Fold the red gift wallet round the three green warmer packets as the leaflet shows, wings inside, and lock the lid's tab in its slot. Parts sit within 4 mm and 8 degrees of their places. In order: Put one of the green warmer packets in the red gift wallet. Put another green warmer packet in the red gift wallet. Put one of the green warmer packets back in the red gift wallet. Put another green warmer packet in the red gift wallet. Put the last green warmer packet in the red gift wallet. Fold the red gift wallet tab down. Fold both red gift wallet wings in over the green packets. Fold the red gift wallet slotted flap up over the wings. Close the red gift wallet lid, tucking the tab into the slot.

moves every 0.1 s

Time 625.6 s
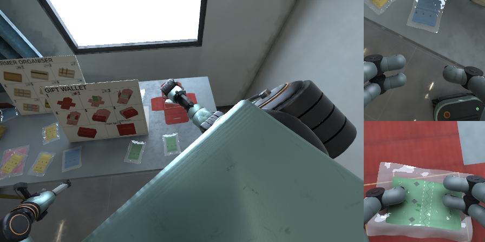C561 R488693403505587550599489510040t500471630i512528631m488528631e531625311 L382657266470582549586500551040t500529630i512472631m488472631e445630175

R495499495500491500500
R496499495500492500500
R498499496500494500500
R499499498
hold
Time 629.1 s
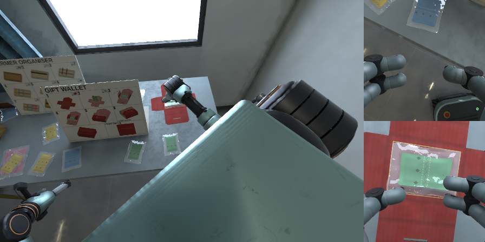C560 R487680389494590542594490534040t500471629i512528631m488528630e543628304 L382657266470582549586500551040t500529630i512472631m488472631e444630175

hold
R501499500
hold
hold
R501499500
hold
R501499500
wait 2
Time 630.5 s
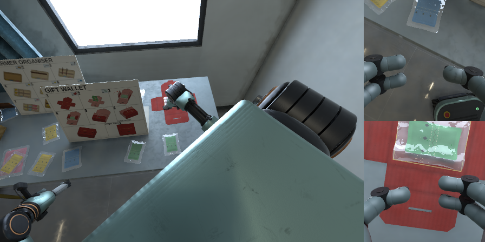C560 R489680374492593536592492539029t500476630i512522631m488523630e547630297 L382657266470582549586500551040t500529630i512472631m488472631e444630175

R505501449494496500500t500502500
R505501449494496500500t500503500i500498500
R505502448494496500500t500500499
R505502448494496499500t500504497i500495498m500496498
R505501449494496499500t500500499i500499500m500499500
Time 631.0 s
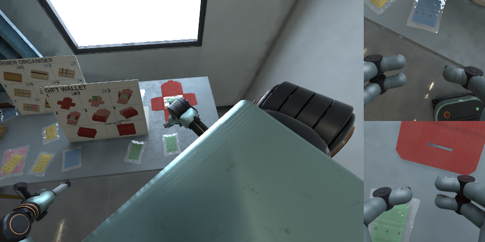C560 R491681347491596526589496546022t500479628i512518630m488518630e552632278 L382657266470582549586500551040t500529630i512472631m488472631e444630175

R505501451494496500500t500504499i500496499m500497499
R505501455495496500500t500500502i500502501m500502501
R504501464496497500500
R503501476497498500500
R502500488
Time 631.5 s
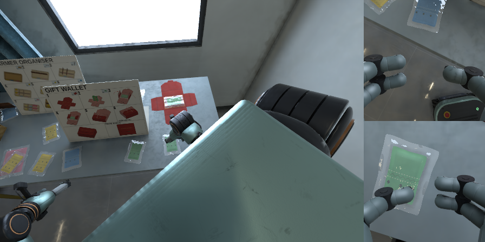C560 R493682329490598519586499551022t500480630i512519630m488519630e552630260 L382657266470582549586500551040t500529630i512472631m488472631e444630175

hold
hold
hold
R500508499500501500500
R499517498
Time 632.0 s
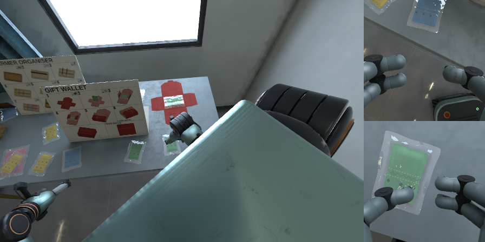C560 R493684328490598518586499550023t500480630i512519630m488519630e552630258 L382657266470582549586500551040t500529630i512472631m488472631e444630175

R499521498500501500500
R500522498500501500500
R500519499
R501514499
hold
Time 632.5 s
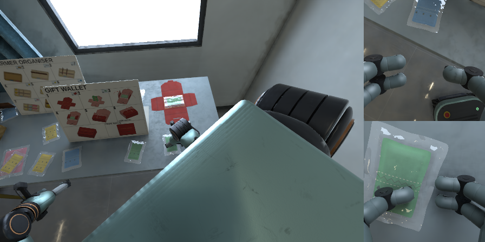C560 R493694328490598518587499550023t500480630i512519630m488519630e551630258 L382657266470582549586500551040t500529630i512472631m488472631e444630175

hold
hold
R501501500
R500503500
R500503500
R500502500
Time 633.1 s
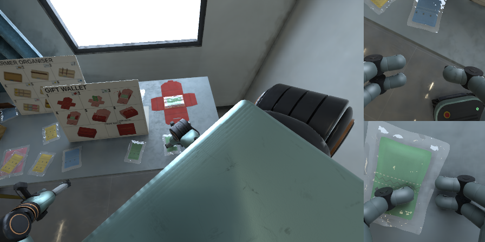C560 R493695328490598518587499550022t500480629i512519630m488519630e551630258 L382657266470582549586500551040t500529630i512472631m488472631e444630175

R501501500t500499500
hold
Rt500505500i500495500m500496501
hold
R501500499i500495500m500496501
Rt500503500i500495500m500496501
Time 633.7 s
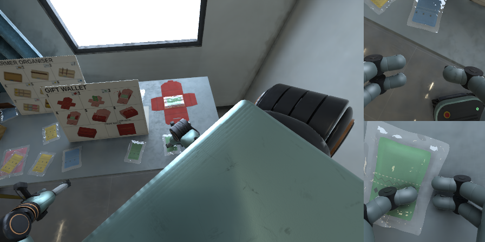C560 R493695328490598518587499550014t500484629i512515630m488516630e551630258 L382657266470582549586500551040t500529630i512472631m488472631e444630175

Rt500502500i500495500m500496500
Rt500502500i500495500m500495500
Rt500503500i500495500m500495500
R501501500t500503500i500495500
Rt500504500i500495500m500496500
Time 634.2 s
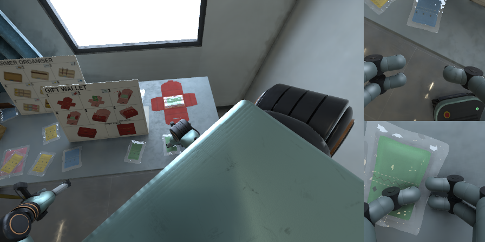C560 R493695328490598518587499550005t500488629i512508631m488510630e552630258 L382657266470582549586500551040t500529630i512472631m488472631e444630175

R500500500t500504500i500495500m500496501
Rt500504500i500495500m500496501
Rt500504500i500495500m500496500
Rt500504500i500496500m500495500
Rt500505500
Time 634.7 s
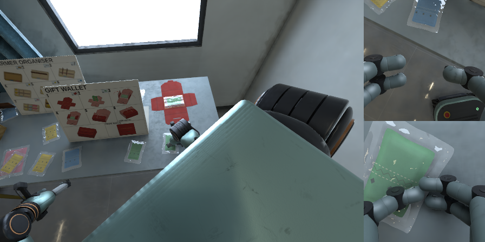C560 R493695328490598518587499550000t500492630i512502631m488507630e551630259 L382657266470582549586500551040t500529630i512472631m488472631e444630175

Rm500495500
Rt500501499m500499500
R501501499t500503497i500496498m500497498
Rt500504497m500497498
R501500500
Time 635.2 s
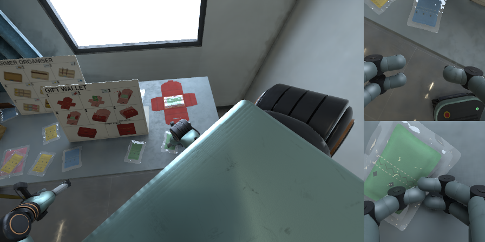C560 R493695328490598518587499550000t500493630i512501631m488506630e552630258 L382657266470582549586500551040t500529630i512472631m488472631e444630175

Ri500497498
R502500500
Rt500503498
Ri500498499m500498499
R501501500
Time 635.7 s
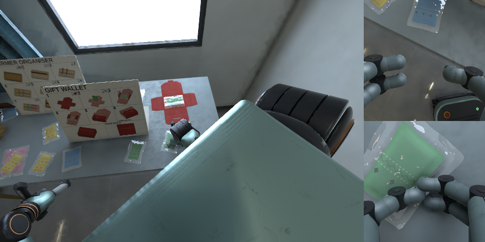C560 R493695328490598518587499550000t500493630i512501631m488506630e552630259 L382657266470582549586500551040t500529630i512472631m488472631e444630175

hold
R501500500
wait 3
R501501500i500497498m500497499
Rt500504498
hold
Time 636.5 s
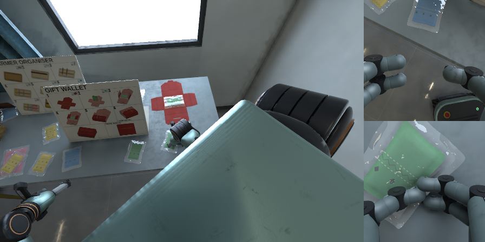C560 R493695328490598518587499550000t500493630i512500631m488506630e552630259 L382657266470582549586500551040t500529630i512472631m488472631e444630175

hold
R500496501498497502500i500497498
R499492503497494504500
R498488504496492506500
R498485503496490507500t500502498i500498499m500498499
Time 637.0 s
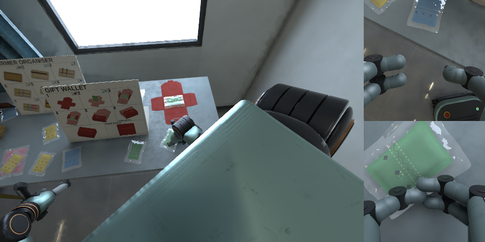C560 R492693329485598514583505555000t500494630i512500630m488505630e556630263 L382657266470582549586500551040t500529630i512472631m488472631e444630175

R495481501497487506500t500502499m500499500
R492479498499484505500
R488477497500482505500
R487475496501481505500
R484472496501485505500
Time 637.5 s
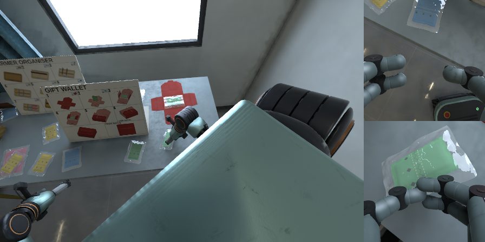C560 R487682328473596506563513577000t500493630i512500631m488504630e560630269 L382657266470582549586500551040t500529630i512472631m488472631e444630175

R482469496501490505500
R480465501501494506500
R481466510502498506500
R488477528502505504500
R496489545502511502500
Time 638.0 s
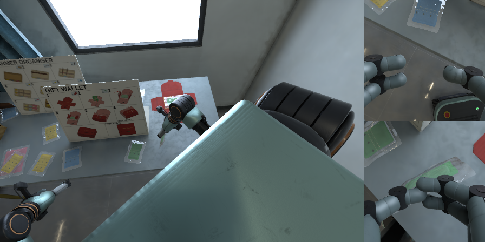C560 R478666333464593506556516581000t500494630i512500631m488505631e555632276 L382657266470582549586500551040t500529630i512472631m488472631e445630175

R502496555502515501500
R503498557502516500500
R503499555502516500500
R503498556503516500500
R503498555503516499500
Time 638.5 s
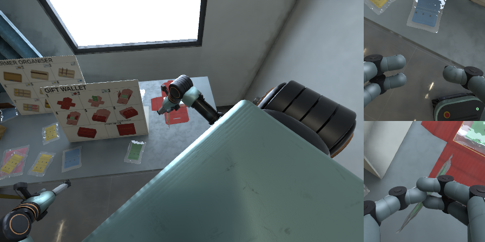C561 R479666362467592519576514564000t500494630i512500631m488505631e555628298 L382657266470582549586500551040t500529630i512472631m488472631e444630175

R503498556503516499500t500502498m500498499
R502499556502517500500t500503498
R502499555502516500500
R502498556503516499500t500503498i500497498m500498499
R503498554503516499500
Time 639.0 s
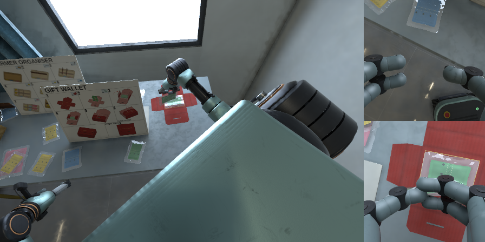C561 R480665392475592530591511539000t500494629i512500631m488504630e546623315 L382657266470582549586500551040t500529630i512472631m488472631e444630175

R502498554503516499500t500503498
R502498555503516499500m500499499
R502498553503515500500
R502498549503514500500
R501499538502511499500
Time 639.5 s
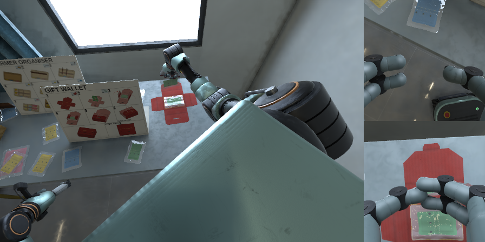C561 R481665421486591539599510513000t500494629i512500630m488503630e531612330 L382657266470582549586500551040t500529630i512472631m488472631e445630174

R500499526502508499500
R500498512
R500498503
hold
Rt500502499i500498499m500501500
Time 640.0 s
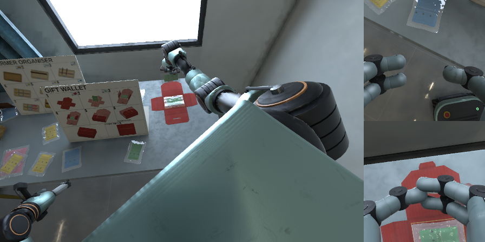C561 R481665428489590541599509506000t500494629i512500630m488503630e525607334 L383657266470582549586500551040t500529630i512472631m488472631e445630174

hold
hold
hold
R500498498
hold
